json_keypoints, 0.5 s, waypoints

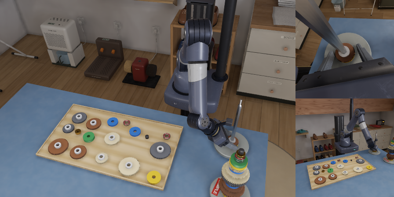R 369 274 39, -32 63 -71, 89 45 0, 69. Base. Camera 1192 249 1017, -67 -29 -68, -34 94 -6
{"arm": {"points": [407.0, 198.9, 124.2, 329.1, 254.4, 39.2, 408.3, 294.5, 39.2]}, "base": [0.0, 0.0, 0.000]}

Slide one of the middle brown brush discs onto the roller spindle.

{"arm": {"points": [437.3, 122.2, 170.4, 362.6, 181.3, 85.0, 443.6, 217.7, 85.5]}}
